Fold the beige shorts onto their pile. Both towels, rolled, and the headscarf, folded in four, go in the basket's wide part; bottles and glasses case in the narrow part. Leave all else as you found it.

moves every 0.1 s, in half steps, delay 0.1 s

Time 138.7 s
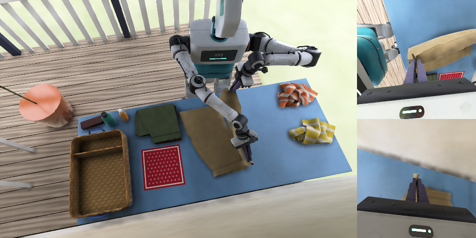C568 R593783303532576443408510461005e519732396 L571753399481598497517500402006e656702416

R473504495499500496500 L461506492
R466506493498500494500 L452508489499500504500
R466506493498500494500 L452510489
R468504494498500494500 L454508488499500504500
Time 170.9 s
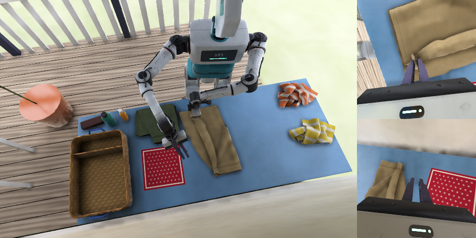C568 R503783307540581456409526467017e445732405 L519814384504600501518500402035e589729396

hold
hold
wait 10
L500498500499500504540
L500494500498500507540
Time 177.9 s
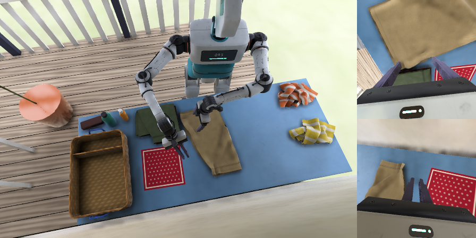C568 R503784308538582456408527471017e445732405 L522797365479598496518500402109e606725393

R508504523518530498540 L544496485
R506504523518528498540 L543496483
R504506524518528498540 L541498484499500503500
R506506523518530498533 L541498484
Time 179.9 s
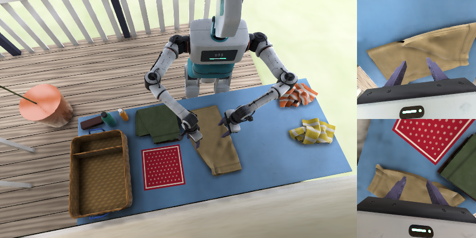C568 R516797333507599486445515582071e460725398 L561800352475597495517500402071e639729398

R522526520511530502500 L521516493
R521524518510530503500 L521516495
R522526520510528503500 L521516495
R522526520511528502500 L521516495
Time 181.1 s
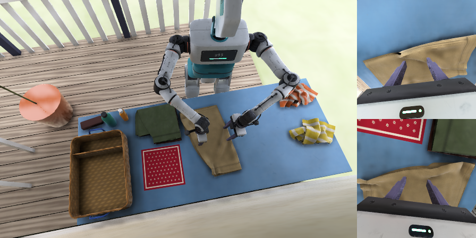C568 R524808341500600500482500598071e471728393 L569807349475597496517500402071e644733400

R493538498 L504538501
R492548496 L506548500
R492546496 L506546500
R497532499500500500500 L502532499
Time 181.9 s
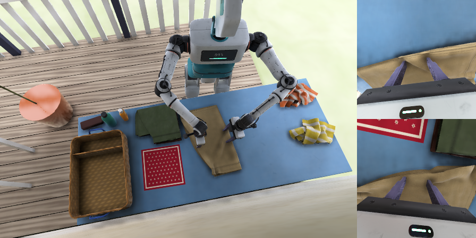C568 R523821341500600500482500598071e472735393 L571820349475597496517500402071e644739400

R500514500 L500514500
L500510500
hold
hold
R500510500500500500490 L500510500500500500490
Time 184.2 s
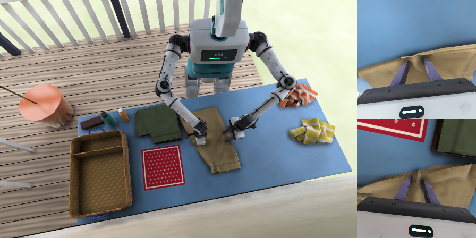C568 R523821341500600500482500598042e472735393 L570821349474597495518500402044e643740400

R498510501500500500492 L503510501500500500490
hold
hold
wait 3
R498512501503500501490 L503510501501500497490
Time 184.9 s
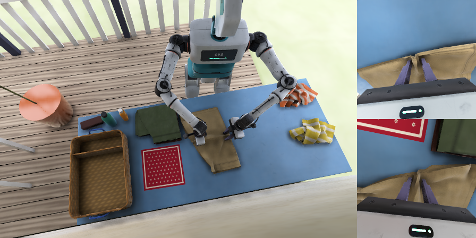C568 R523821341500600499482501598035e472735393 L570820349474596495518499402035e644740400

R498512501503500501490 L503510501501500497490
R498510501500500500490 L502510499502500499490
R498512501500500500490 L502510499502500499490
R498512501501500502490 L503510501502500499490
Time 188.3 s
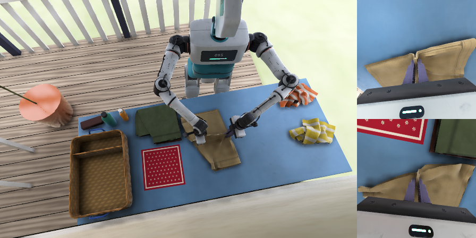C568 R523813341500600499483501598010e469730394 L571812349475597494518498402009e645734400

R500442500498500501500 L500444500498500501500
R499442498498500501500 L500444500
R500444500497500499500 L500442500497500499500
R500444500496500499500 L500442500496500499500e504466505
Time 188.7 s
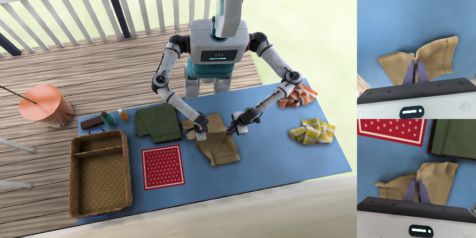C568 R523800341501600497483503598010e468724395 L571799349475597493518497402009e646728401

R500442500494500500500 L498442501493500498500e504464507
R500442500493500498500 L500444500493500498500e502468506
R500444500493500498500 L500442500493500498500
R500442500493500498500 L500442500493500498500
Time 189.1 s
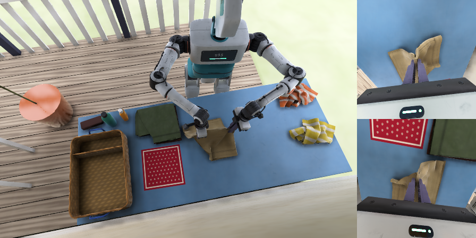C568 R523787341502600492483508598010e465718397 L571786349476596488518492402009e647721403

R500442500493500498500 L501442502493500498500
R500442500493500498500 L500442500492500501500
R500442500492500501500 L500442500491500499500
R500442500492500501500 L501442502493500498500e499468509
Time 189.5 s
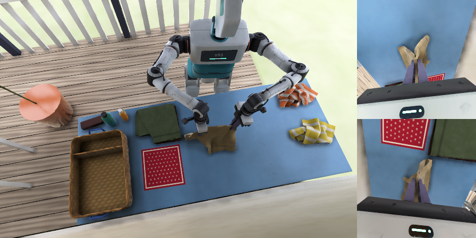C568 R523774341503599486483514598010e464712399 L571773349477596482518486403009e648715404

R500442500493500498500 L499442503493500498500e499466511
R500442500493500498500 L500442500491500499500
R500442500491500499500 L500442500491502499500
R501442502491500499500 L502442499493500498500
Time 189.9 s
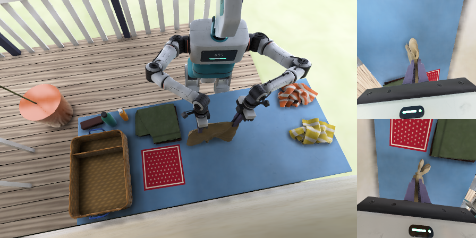C568 R523762341504598480483520596010e463706401 L571761350478595476517479404009e647709406

R500446500493500498500e500470513 L500446500493500498500
R500466500 L498466501496500499500
hold
hold
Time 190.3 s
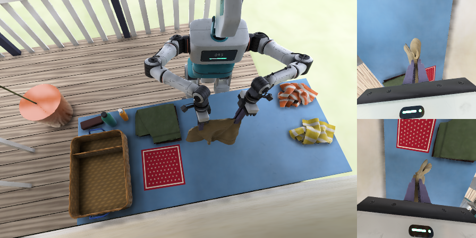C568 R523752341505597476483524596010e463702403 L570751350479594472517476405009e647706407

hold
hold
hold
hold
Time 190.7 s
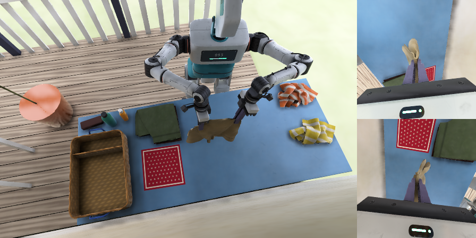C568 R523752341505597476483524596010e463702403 L570752350479594472517476404009e647706407

hold
hold
hold
hold
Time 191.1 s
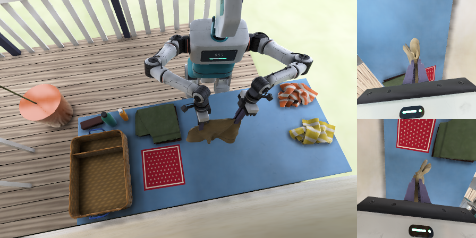C568 R523753341505597477483524596010e463702403 L570752349479594472517476404009e647706407

hold
hold
hold
hold
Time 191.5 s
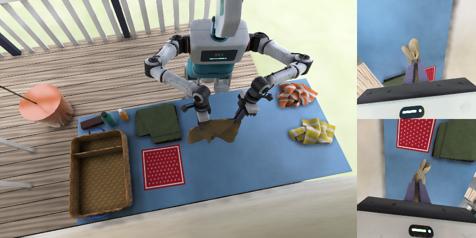C568 R523753341505597477483524596010e463702403 L571752349479594473517476404009e647706407

hold
hold
hold
hold
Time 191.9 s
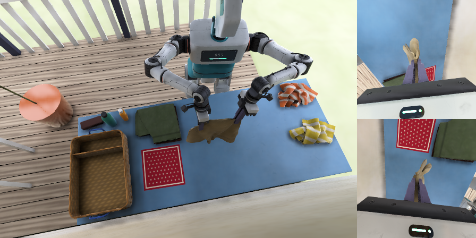C568 R523753341505597477483524596010e463702403 L571752349479594473517476404009e647706407

hold
hold
hold
hold
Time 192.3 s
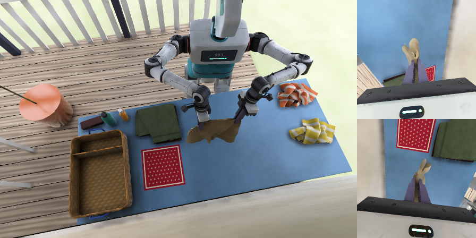C568 R523753341505597477483524596010e463702403 L571752349479594472517476404009e647706407

hold
hold
hold
hold
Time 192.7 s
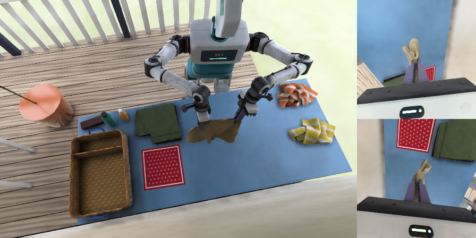C568 R523753341505597477483524596010e463702403 L570752349479594472517476404009e647706407

hold
hold
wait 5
B500500494
B500500480
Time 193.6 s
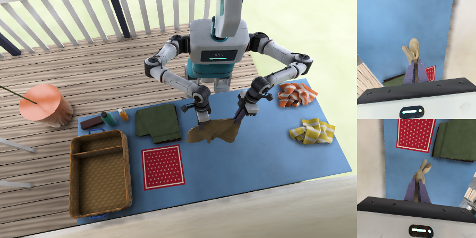C568 R523753341504597477483524596010e462702404 L570752349479594473517476404009e646706407

R496498501 B500500464
B500500449
R496500501 L496498501 B500500440
R498500501 B500500436
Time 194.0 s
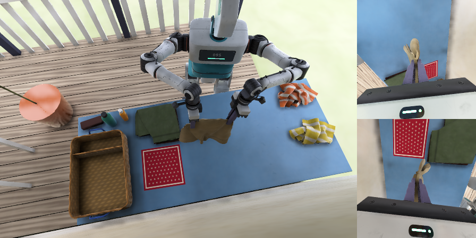C568 R505752346502597476495524597010e452702417 L554752348475594475505476403009e634706394

B500500437
B500500443
B500500455
B500500470
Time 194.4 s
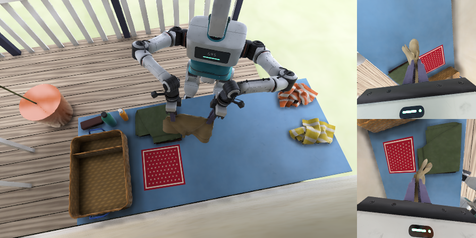C568 R481753356497597476513524596010e442702436 L529752350472594480487476404009e618706381

B500500487
R504498499501500502500 L504500499
hold
hold
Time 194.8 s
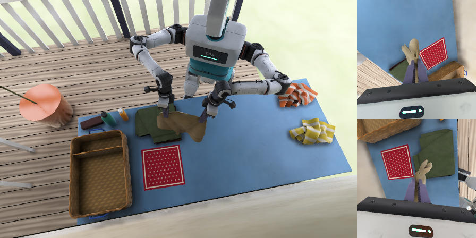C568 R477752359496597476516524596010e442702438 L524752351471594481484476404009e616706379

hold
hold
hold
R481500487498496501500 L482500496498496501500
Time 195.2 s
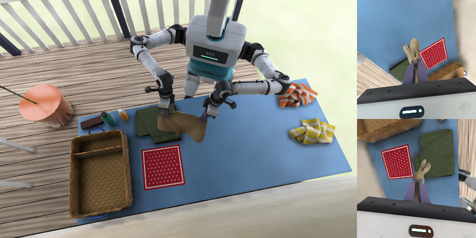C568 R477752359496597476516524596010e441702438 L525752351471594481484476404009e616706379

R461502473496490499500 L463502490496490499500
R453504467496488499500 L454504488496488499500
R454504469494490500500 L456502488496488499500
R457502468492490501500 L458500487496490501500
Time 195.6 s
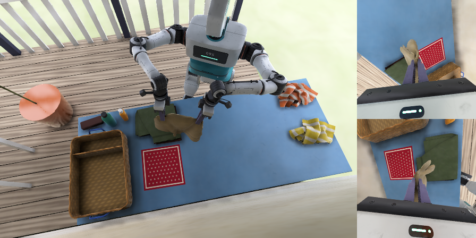C568 R469753353498597474509526596010e440705438 L517752349473593477490474404009e606704379

R455500469494490500500 L456500488494490502500
R454502469494488500500 L456502488494488502500
R455502469494488500500 L458502487496488499500
R455500469494490500500 L458502489496490499500
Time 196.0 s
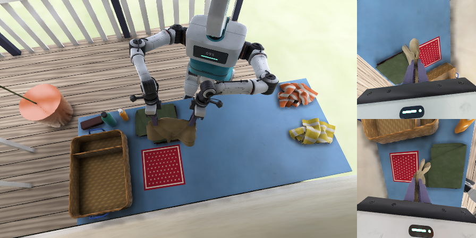C568 R459754346501595469501531595010e439708437 L507753346474593472499471404009e595704380

R457500468494490502500 L456502490494490500500e451492512
R457502468494490502500 L456500488494488502500e452492514
R455502469494488500500 L456500488496488501500
R455502469494488500500 L458502489496490501500
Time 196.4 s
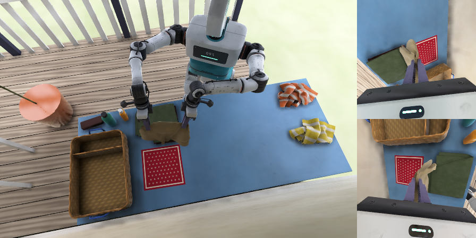C568 R449754339503594466493534594010e441711434 L498753343477592467507468406009e584703382

R455500469494490500500 L458502489494490500500
R457500468494490500500 L458500487494488500500
R459502472494490502500 L460500488496488501500
R473502482494494502500 L475500494496494501500
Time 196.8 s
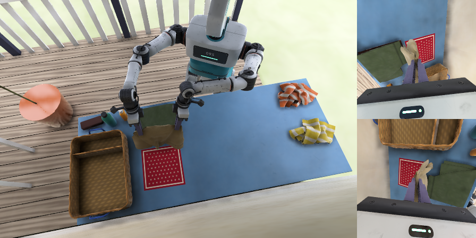C568 R440755333507593463486538591010e447713428 L488754340480591463515465407009e571705387

hold
hold
hold
hold
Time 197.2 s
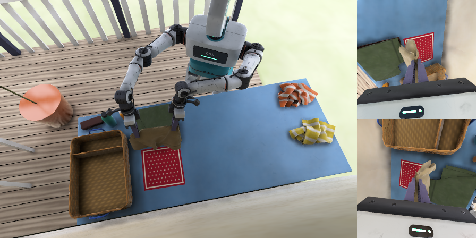C568 R438755331507592461484540590010e447713428 L486754340480590461516464408009e570705387

hold
hold
hold
R500498500
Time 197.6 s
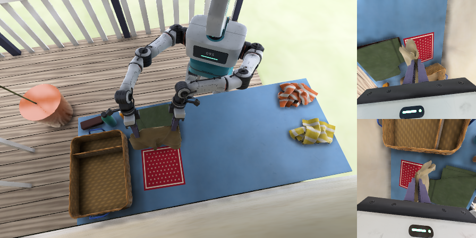C568 R437755331507592461484540590010e447713428 L486754340480590461516464408009e570705387

hold
hold
R500502500 L502502499
R501514496 L501514496
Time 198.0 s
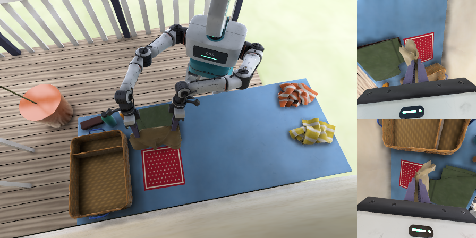C568 R438755331507592461484539590010e447713428 L486754340480590461516464408009e571705387

R501526491 L501528491
R502534489 L502534489
R501532491 L503532490
R496526508 L499526509
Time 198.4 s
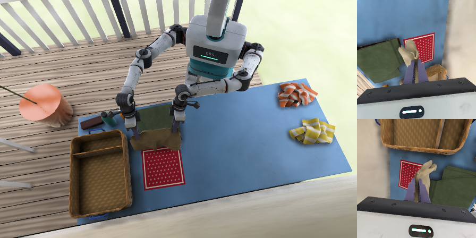C568 R438761329507592461484539590010e447716427 L486760338481590461516464408009e571708385

R494520525 L496522527e501498497
R493518534500500500500 L495518535e502494499
R493520536 L495518535e500496500
R495520535 L495518534
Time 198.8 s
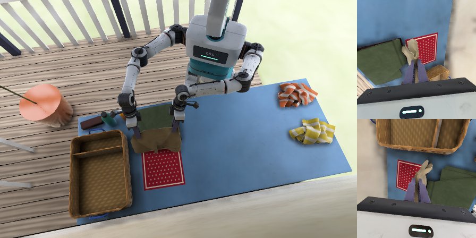C568 R437766334507592461484539590010e437718435 L485765343480590461516464408009e572708385

R495518534502500499500 L495518534502500499500
R495516534 L495518534
R495518534 L495518534503500501500
R495518534503498501500 L495518535
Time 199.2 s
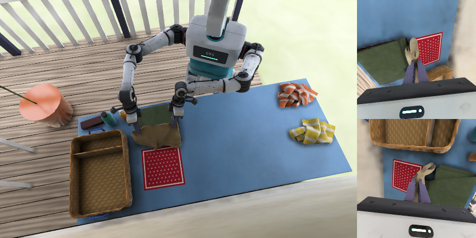C568 R436770342507592462484539591010e429720443 L484769350480590462516464408009e572709385

R495520534 L495518534502500499500
R495522534502500499500 L495522534
R493526534502500499500 L495526534502500499500
R493528534 L495528534503498501500
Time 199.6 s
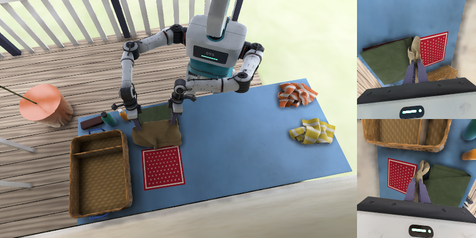C568 R434775349507593463484538591010e424722449 L483774358480591463516466408009e571710385

R495528534502500499500 L495528534
R495526534 L495528534502500499500e493500504
R494524532503500501500 L496524531
R496516520 L498514520
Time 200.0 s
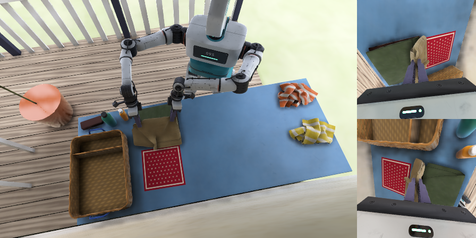C568 R433781356507593464483537592010e420725456 L481780365480591464517467407009e569711385

hold
hold
hold
hold
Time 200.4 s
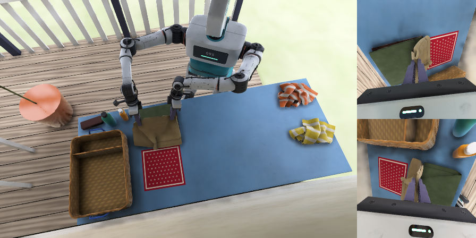C568 R433783358506593465483536592010e420725456 L481782367480591464517467407009e569711385

hold
R498508511 L498508511
R495518523497500499500 L495518523501500502500
R495522527496500499500 L495522529
R495522527496500499500 L497522528
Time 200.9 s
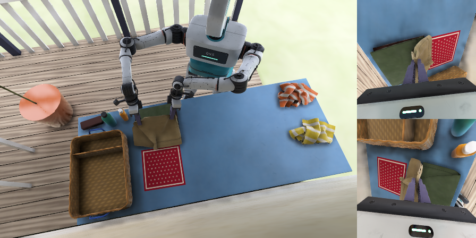C568 R432785361507593463484537591010e418727461 L480784370480591464517467407009e568712386

R495524527497500499500 L496522527
R495524527497500499500 L496522527
R496522527497500499500 L497522528500500500500
R496522527496500499500 L497522528
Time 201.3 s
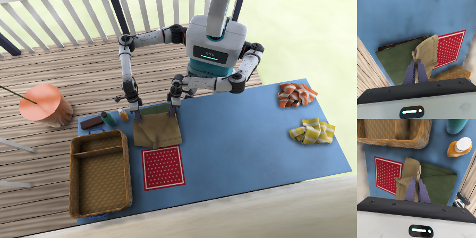C568 R431790367507592461484540590010e415729469 L480789376480591464517467407009e566714386

R495522527 L495522527501500502500
R495522527497500499500 L495522527
R495522529497500499495 L495522529499502503500
R495522529e495502529 L495522529499502503500
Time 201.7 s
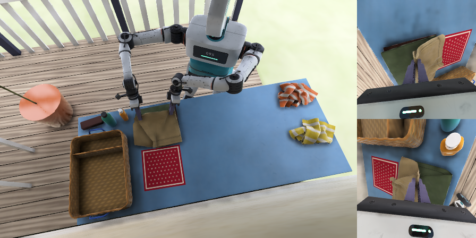C568 R430795373508591458484542589009e413732476 L478794382479591464517467407009e563716387

R495520527 L497522528
R495520527 L497522528501500504500
R495524529 L495522529499502504500
R495522527 L495520529499502504500e490500508
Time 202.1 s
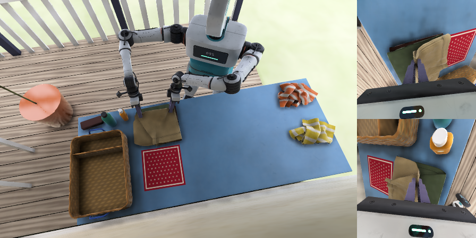C568 R429800379508590458484543589008e413732482 L477799388476590464517467407009e561718388

R495522527 L495520529
R495522529 L497520528499500503500
R495522527 L496520527499502504500
R494520525 L496520525499502504500
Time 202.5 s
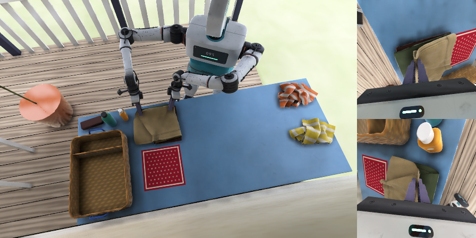C568 R428805385508590458484543589008e412734488 L476804394473589463517467407009e559719390

R496520525498500501500 L496520527497502503500
R495518523 L496518525497500503500
R496510514 L499510515499500503500
R499504504
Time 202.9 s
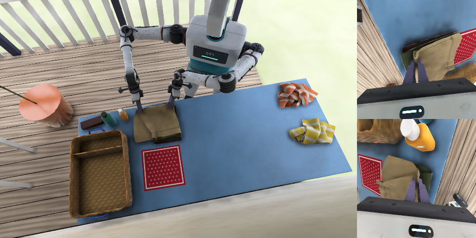C568 R427809390508590457484544589008e412735493 L475808399471588462517466408009e556721391

R500500500500500500500
R498500501 L500500500
hold
hold
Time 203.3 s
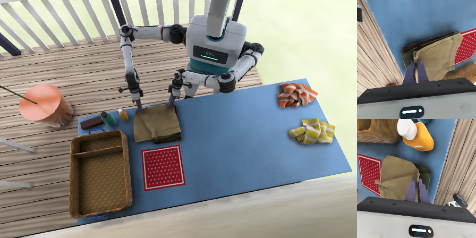C568 R427809390508590457484544588008e412735493 L475808399470588462517466408009e556721391

R500500500500500500516 L501500502500500500516
hold
hold
hold
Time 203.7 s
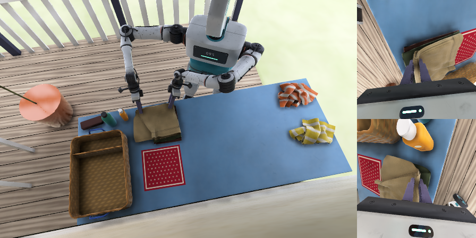C568 R427809390508590457484544589024e412735493 L475808400470588462517466408025e556721391

L501500497500500500497
hold
hold
L500500500500500500509
